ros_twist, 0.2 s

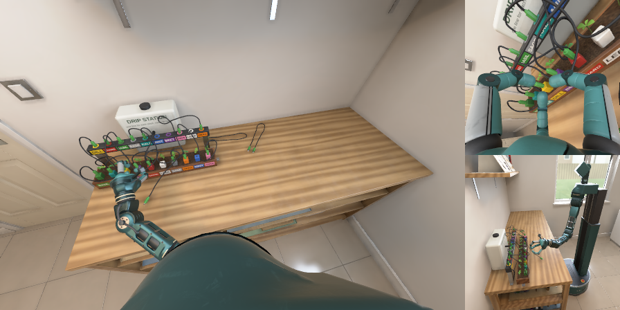R 588 322 146, 94 14 -31, -30 -8 -95, 26, tips 0 -22 137, 18 10 137, -18 10 136. Base. Camera 104 -18 709, 62 -15 -77, -24 -97 0

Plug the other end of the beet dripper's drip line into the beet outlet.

twist: {linear: {x: -0.058, y: -0.009, z: 0.031}, angular: {x: 0.00, y: 0.00, z: 0.00}}
gripper: {position: 0.025}
thumb: {thumb_x: 0.000, thumb_y: 0.000, thumb_z: 0.000}
index: {index_x: 0.000, index_y: 0.000, index_z: 0.000}
middle: {middle_x: 0.000, middle_y: 0.000, middle_z: 0.000}
cmd_vel: {linear: {x: 0.000, y: 0.000}, angular: {z: 0.00}}
